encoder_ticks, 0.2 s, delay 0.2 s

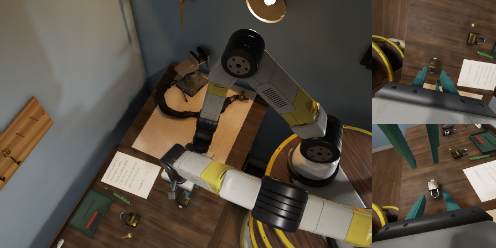R joints 38 36 -1 130 84 33 14, 496 -267 69, 44 46 -77, 72 -70 -1, 50. L joints -25 52 23 86 -31 55 -75, 546 -216 143, 0 0 -100, 70 -71 0, 40. Camera 619 198 1313, -13 -49 -86, -94 32 -4
2479,2461,2035,3530,3004,2428,2202,50,1768,2642,2309,3022,1693,2676,1199,40

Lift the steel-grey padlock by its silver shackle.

2482,2471,2041,3530,3028,2425,2175,51,1768,2642,2309,3022,1694,2675,1200,41
